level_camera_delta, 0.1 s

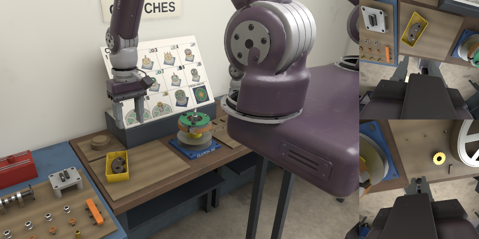R 203 469 870, 1 100 0, 82 -1 57, 14. L -144 337 676, 0 100 -1, 82 1 58, 52. Base. Camera 532, 0 44 90, 100 1 0

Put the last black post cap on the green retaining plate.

R473462499500500500486 L500500500500500500500 B500500500
